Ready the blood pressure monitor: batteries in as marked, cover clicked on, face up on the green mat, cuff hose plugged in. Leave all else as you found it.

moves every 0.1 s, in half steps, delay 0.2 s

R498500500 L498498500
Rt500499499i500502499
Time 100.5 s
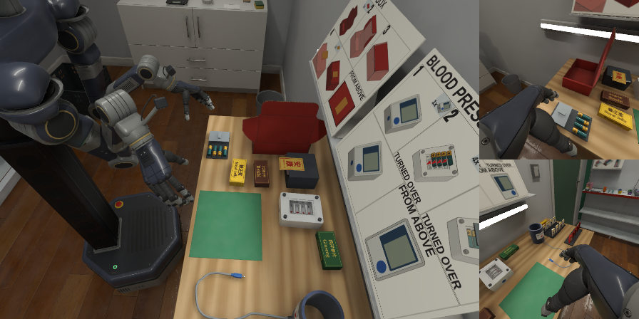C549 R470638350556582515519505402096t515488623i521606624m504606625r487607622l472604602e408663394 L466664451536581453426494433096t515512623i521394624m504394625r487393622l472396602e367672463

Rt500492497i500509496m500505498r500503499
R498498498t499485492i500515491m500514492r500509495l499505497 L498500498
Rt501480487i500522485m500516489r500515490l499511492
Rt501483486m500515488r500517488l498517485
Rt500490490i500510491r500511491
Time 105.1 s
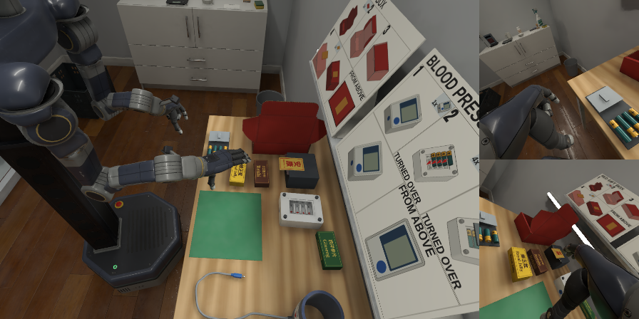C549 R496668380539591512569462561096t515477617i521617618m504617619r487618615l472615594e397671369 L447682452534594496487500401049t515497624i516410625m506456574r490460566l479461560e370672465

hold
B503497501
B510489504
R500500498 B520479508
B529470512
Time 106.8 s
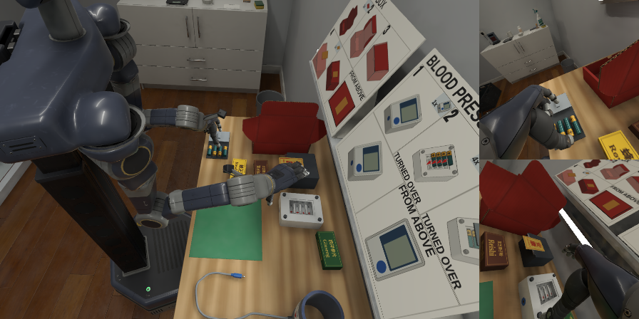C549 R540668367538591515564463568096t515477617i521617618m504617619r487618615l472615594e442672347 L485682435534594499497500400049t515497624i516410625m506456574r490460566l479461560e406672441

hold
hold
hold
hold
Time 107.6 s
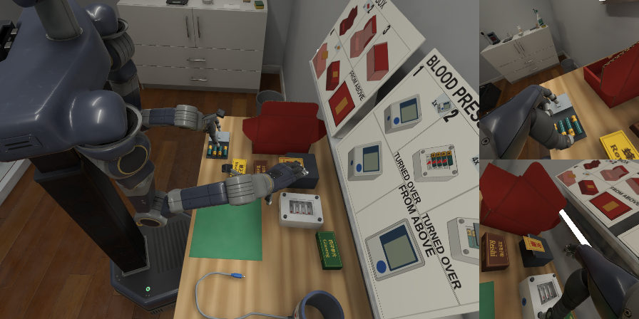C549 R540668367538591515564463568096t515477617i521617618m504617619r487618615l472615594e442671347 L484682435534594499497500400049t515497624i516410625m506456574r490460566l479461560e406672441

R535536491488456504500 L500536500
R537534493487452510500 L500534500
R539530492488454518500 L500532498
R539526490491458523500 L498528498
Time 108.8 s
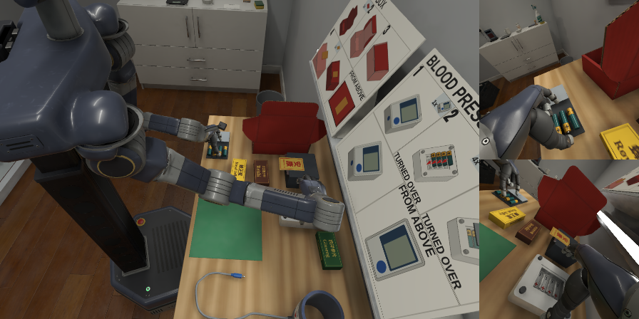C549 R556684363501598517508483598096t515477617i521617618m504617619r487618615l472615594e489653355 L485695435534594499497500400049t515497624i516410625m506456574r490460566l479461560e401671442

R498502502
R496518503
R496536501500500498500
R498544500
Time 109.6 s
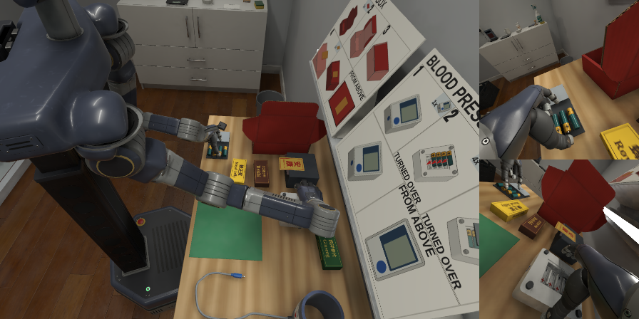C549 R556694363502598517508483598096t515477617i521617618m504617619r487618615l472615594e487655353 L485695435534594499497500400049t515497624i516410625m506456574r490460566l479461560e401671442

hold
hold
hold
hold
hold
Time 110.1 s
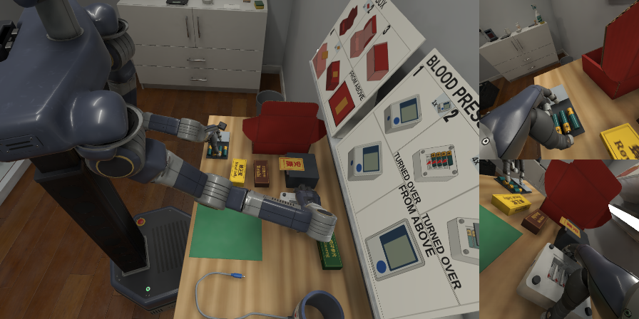C549 R556698363502598517508483598096t515477617i521617618m504617619r487618615l472615594e486656353 L485695435534594499497500400049t515497624i516410625m506456574r490460566l479461560e401671442

R498498502
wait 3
Rt500505503i500494504m500494504r500496503l500496504
hold
Ri500493504m500494503r500496503l500496504
Rt501500500i500497501m500494503r500495503l500496503
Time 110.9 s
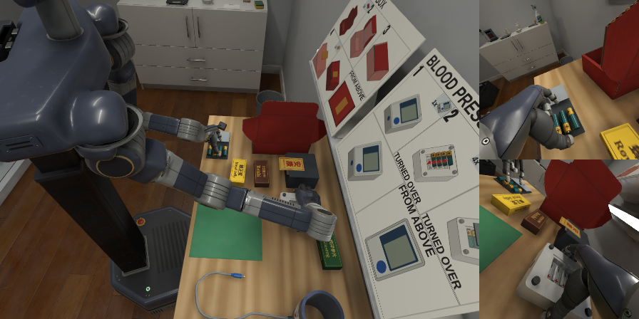C549 R556698364502598517508483598096t515479618i521614620m504614621r487616616l472613596e486656353 L485695435534594499497500400049t515497624i516410625m506456574r490460566l479461560e401671442

Rt500497498m500494503r500495503l500495504
Rm500495502r500495503l500493505
Rt500498499m500499500r500494502l500496503
Rt500511504i500494502m500497500r500495501
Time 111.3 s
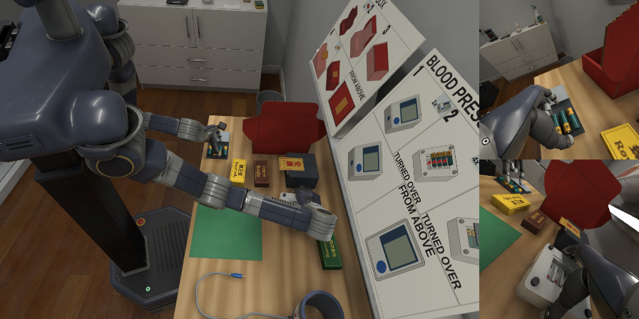C549 R556698364502598517508483598096t515479618i521611621m504608625r487610620l472606601e486656353 L485695435534594499497500400049t515497624i516410625m506456574r490460566l479461560e401671442

Rt500523507i500488504m500494501r500497501
Rt501530506i499483504m500491501r500493502
R498486500t500524504i499482504m500489501r500495502
R496462501500502500500r501493502
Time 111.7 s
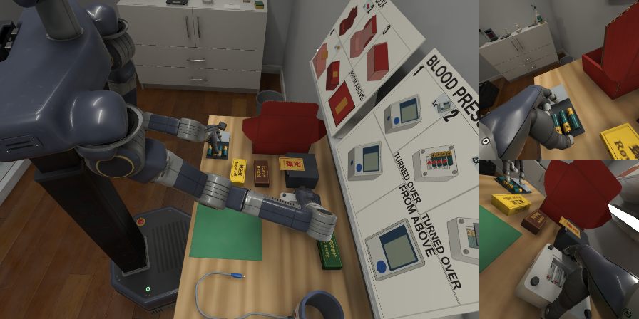C549 R556698363502598517508483598096t515485621i521610622m504607625r487608621l472603603e486656353 L485695435534594499497500400049t515497624i516410625m506456574r490460566l479461560e401671442

R484444500500514500500t497522503i500481505m501488501r501493502e485506520
R459444498500532500500t496521503r501492502e450526530
R434462493502546500500e415546524
R420480491502554500500t495521503
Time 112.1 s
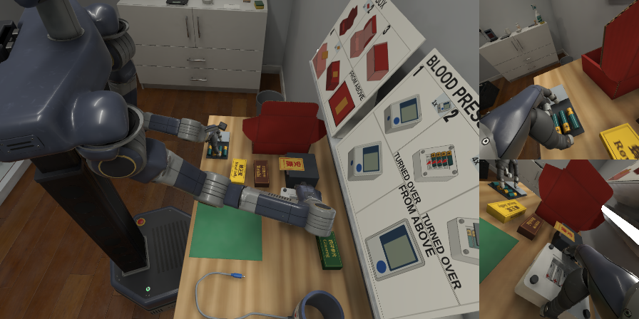C549 R554690363503599517516483597096t517487621i521610621m504607625r487608621l472603603e485656355 L485695435534594499497500400049t515497624i516410625m506456574r490460566l479461560e401672442

R422492491500558500500
R430496490498560500500
R442500492498560500500
R455500494500560500500t495520503i500481505
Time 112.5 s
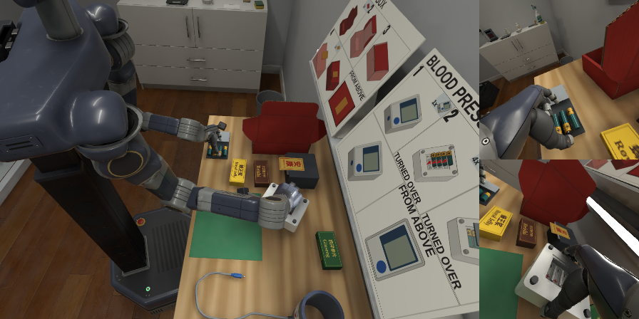C549 R538687362510599514555483582096t516486621i521610622m504607625r487608621l472603603e460668357 L485695435534594499497500400049t515497624i516410625m506456574r490460566l479461560e401672442

R463500495502560500500
R467502497502560500500
R469504498500560500500
R470502500500560498500
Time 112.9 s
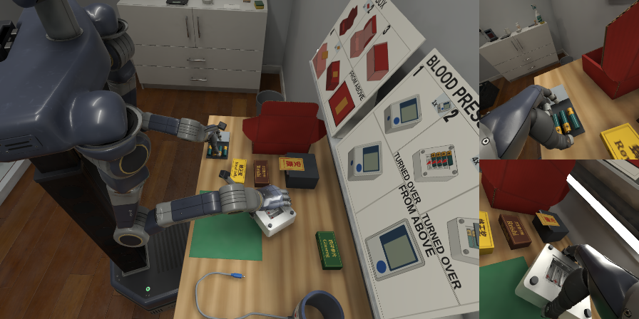C549 R528687360515599507586484549096t515486621i521610622m504607625r488608621l472603603e431671333 L485695435534594499497500400049t515497624i516410625m506456574r490460566l479461560e401672442

R470502500502562498500
R470502500502562500500
R469502498500560500500t496519503r501491502
R471502496500560500500
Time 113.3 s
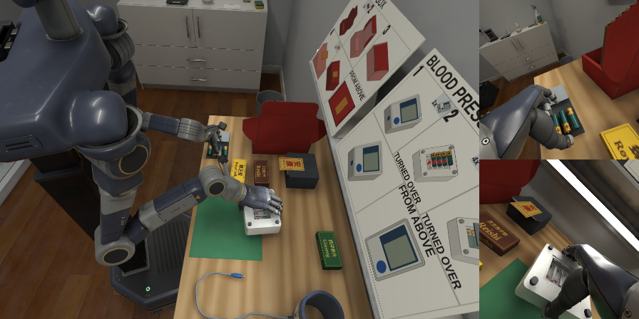C549 R522689360517599500598483505096t515486621i521609622m504607625r488608621l472603603e423667320 L485695435534594499497500400049t515497624i516410625m506456574r490460566l479461560e401672442

R471502496500562500500
R471504496498562500500
R471504496498562502500
R471504496500562502500
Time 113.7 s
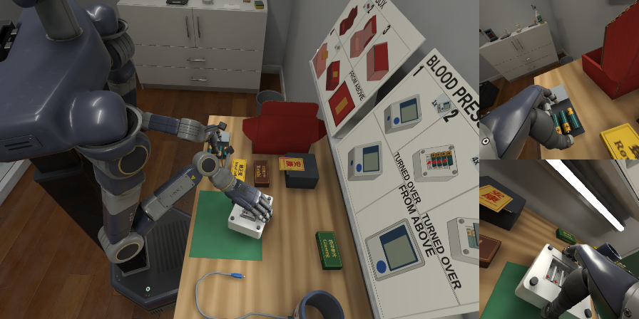C549 R515689359516598493590482460096t515486621i521609622m504607625r488607621l472603603e426668322 L485695435534594499497500400049t515497624i516410625m506456574r490460566l479461560e401672442

R471508498500560502500t496518503
R473514498498556502500
R479522497498544502500
R488534498500526502500
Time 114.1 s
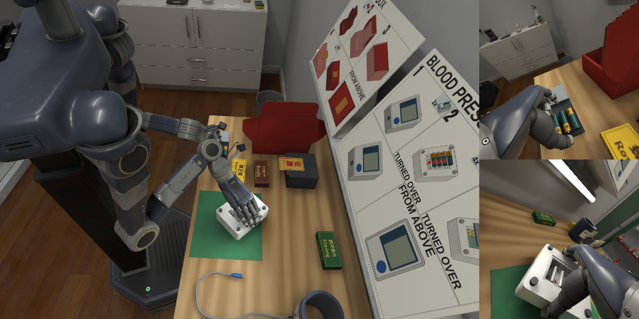C549 R509691358512598487563482424096t515485621i521609622m504607625r488607621l472603603e434671331 L485695435534594499497500400049t515497624i516410625m506456574r490460566l479461560e401672442

R494530499500512502500
R496514499
Rt497517503m501488502r500491502
hold
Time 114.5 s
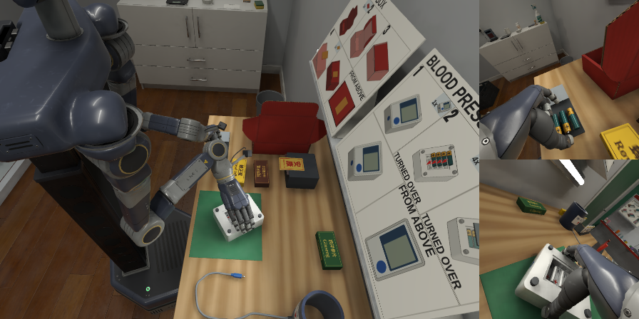C549 R507697358509598485549482414096t514485621i521609622m504607625r488607621l472603603e437672334 L485695435534594499497500400049t515497624i516410625m506456574r490460566l479461560e401672442

hold
Rt498508502i500491503m500494501r500496501 L500510500t500491500i500510500
R498498500t499500500i500500501m500500499r501500500 L500520500t500488500i500514500
R498494500t500499499i500501499m500502499r500502499l500502499 L498522500t500488500i500513500
R500486500t500497498i500502498m500503498r500502498l500503498 L498520500t500490500i500505500
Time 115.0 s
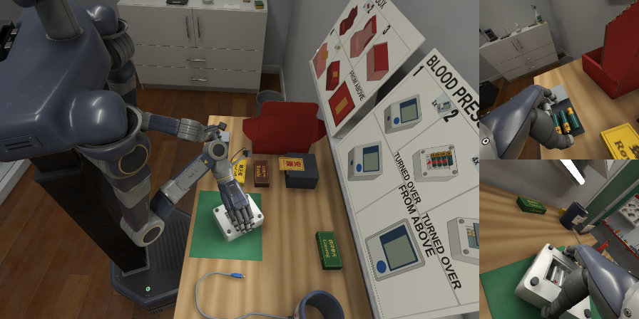C549 R507697358509598485549483415096t515485621i521609622m504607626r488607621l472603603e437672334 L485696435534594499497500400046t515495624i516412625m506456574r490460566l479461560e401672442

R500472500t500496498i500504497m500503498r500503498l500504497 L498512500t500498500i500504500
R498464500t500494497i500508494m500510494r500508495l500509493 Lt499500500m500500499
R498468500i500504496r500508495 Lt500496499i500509499m500500497r500500498l500500498
R500478498t499497498i500504496m500506496r500506496l500509493 Lt501492499i501510499r500500497
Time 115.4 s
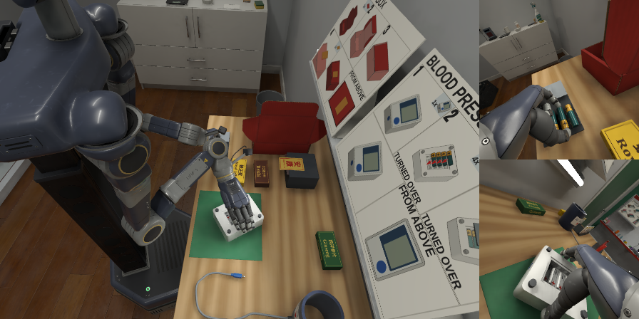C549 R507694358508598485549483415096t514482619i521610622m504610624r488610619l472604602e437672335 L485700435534594499497500400030t515485625i515422625m506456574r490460566l479461560e399671442

R500482498t501498499 Lt501488498i501511498m500500497l501500497
R500482500l499505496e496500515 Lt501487498i501512498m500500497r500500497
R498484500l499503497e491500520 Lm500500497r500500497l501499498
R496482501l499503497e489500522 Lm500500497r500500497l500500498
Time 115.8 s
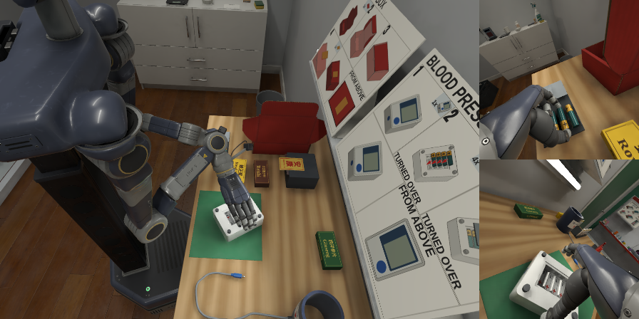C549 R507689358508598485549483415096t514477617i521617617m504618618r488618614l473612597e439672337 L485700435534594499497500400030t515486624i515425625m506456571r490460564l479461557e399671442

R496480499e487498522 Lt500488499m500500497r500500497l500500498
R499478490498490500500e493498497
R510474468497466496500e512496417 Lm500500497r500499497l500499498
R522470444495442493500e526480345 L500492498500502500500
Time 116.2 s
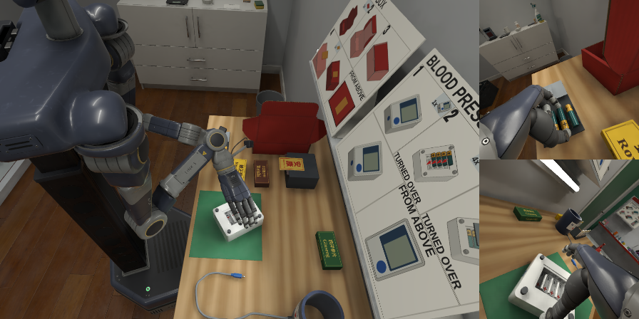C549 R508685358509598485549483415096t515476616i521618617m504618618r488619614l472613596e437672340 L485700435534594499497500400030t515485624i515425625m506456567r490460560l479461555e399671442

R527476435495430491500e504454320 L499470496500506500500m500500497l500499498
R523484436495428493500e458432334 L501450490502516502500m500499498r499499498
R518488441497432492500e418418366 L504448471505532505500
R517490447499434492500e398406396 L508456454505546507500r499499499l500499499
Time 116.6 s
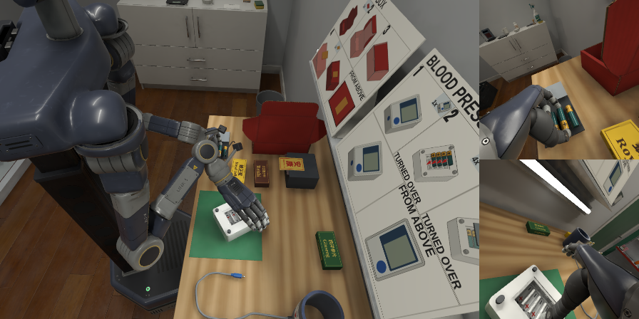C549 R512680349517597486573478435096t515476616i521618617m504618618r488619614l472613596e439667312 L485699435534594498495500400030t515486624i515425625m506456565r491459558l479460553e399671442

R515492451499436492500e410390408 L510468442507554509500
R517492451501436492500e430382421 L513480435507560509500
R514494460503450492500e455404444 L510488446505550507500
R510494472503468492500e479434465 L507492465505532503500
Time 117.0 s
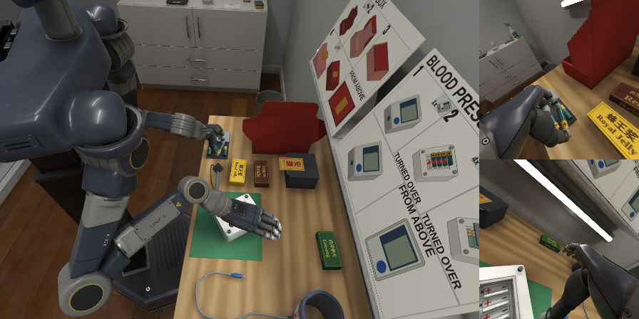C549 R517678336528596496595472487096t515476616i521618617m504618618r488619614l472613596e421646287 L487688425527596492463503407030t515486624i515425625m506455563r490458556l478458551e402672442

R508496483503476493500e494448475 L504494475503524504500
R508498485501478496500e504450475 L503496477503522504500
R506500485502480498500e502466484 L503496477502520502500
R504500483502480498500e492486497 L503496477502520502500
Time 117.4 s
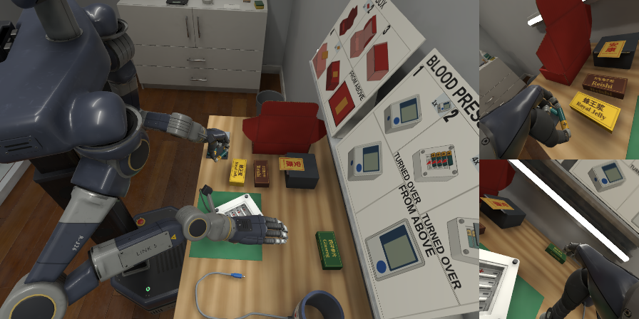C549 R520677329532594507593467515096t515476616i521618617m504618618r488619614l472613596e415629277 L489686415519598489437504423030t515486624i515425625m506455563r490458556l478458551e404672442

R504498483502478498500e488500504 L503494477502522502500
R506496485501478496500e493504505 L503494477502520502500
R504498487501480496500e498502502 L503496477503520504500
R504500487502480498500e502502500 L503496477503520504500
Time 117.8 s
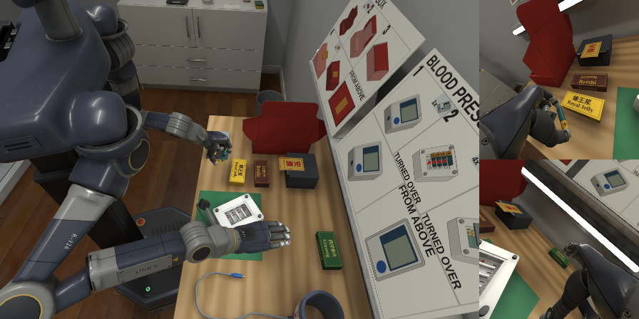C549 R521677326532594513589466530096t515476616i521618617m504618618r488619614l472613596e414624275 L489685410516598489425504434030t515486624i515425625m506455563r490458556l478458551e406672441

R505498489502478498500e506506501 L503496477502520502500
R505496489501478496500e503520508 L503496477502520502500
R505498489501480496500e500536516 L503496479502520502500
R506498485501474496500e509546521 L502496473504526501500
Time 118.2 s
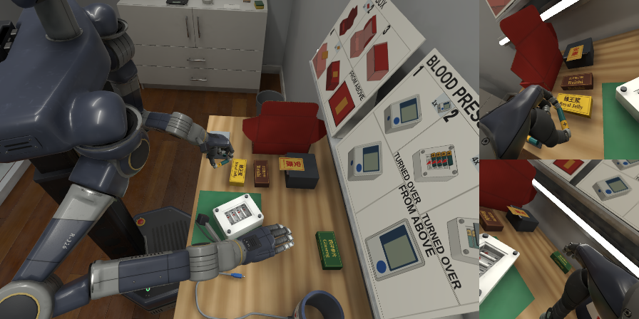C549 R523677323531593519582463543096t515476616i521618617m504618618r488619614l472613596e414625275 L490685404512599489416504447030t515486624i515425625m506455563r490458556l478458551e408672441

R512498472501456496500e537560521 L507494449508544503500
R517498461503442493500e571562516 L511494426511562505500
R517498465505446493500e578548509 L516496417512570502500
R511500476503460493500e565530505 L514498415512570500500
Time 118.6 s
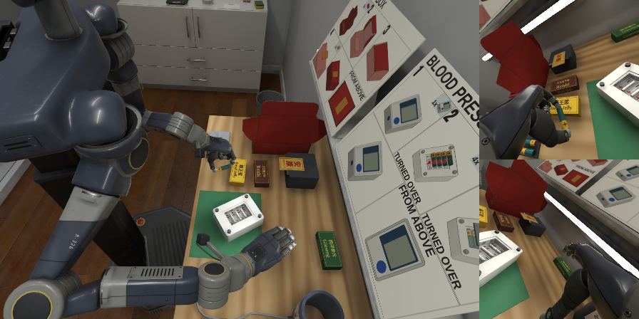C549 R525676318529592527569460561096t515476616i521618617m504618618r488619614l472613596e418635279 L491684396507599491405504468030t515486624i515425625m506455563r490458556l478458551e412672440

R503500490502480498500e537512503 L510498416512570498500
R498496500500494500500e512502500 L510498418512572496500
L510502418511572494500
L510504418511570494500
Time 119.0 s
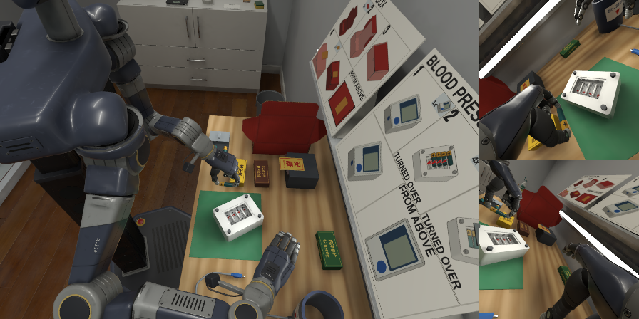C549 R528676313523590538546455577096t515476616i521618617m504618618r488619614l472613596e431642281 L495684377503600499403503522030t515486624i515425625m506455563r490458556l478458551e422670436

R498500500 L511504420511568494500
L508510426511564494500
L503524453507550495500
L501532478503534495500
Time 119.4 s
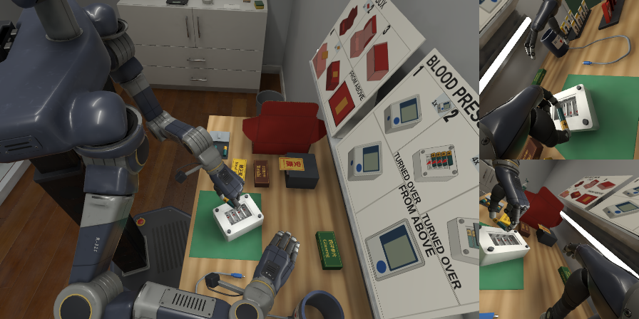C549 R527676313523590538545456578096t515476616i521618617m504618618r488619614l472613596e431642281 L497684361507600505424502565030t515486624i515425625m506455563r490458556l478458551e434667432

L499520494499518496500
hold
R498498500
hold
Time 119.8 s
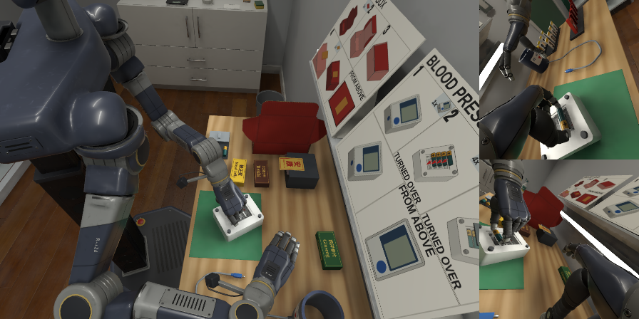C549 R527676313523590538545456578096t515476616i521618617m504618618r488619614l472613596e431642281 L499690352514599508451500587030t515486624i515425625m506455563r490458556l478458551e438665431

hold
hold
L496498503
L494498503
hold
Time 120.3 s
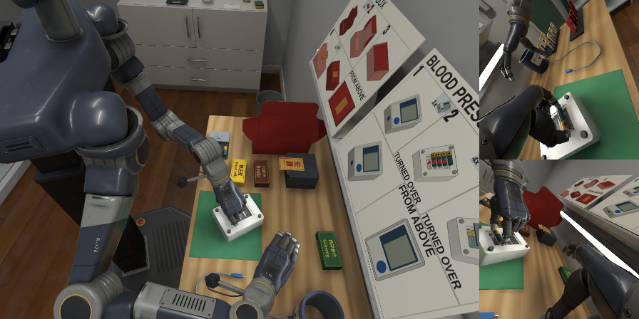C549 R527676313522590538545456577096t515476616i521618617m504618618r488619614l472613596e431642281 L499690352514599507451501587030t515486624i515425625m506455563r490458556l478458551e438665431

hold
L498500500502500502500
L494500499
L492500497500500500500
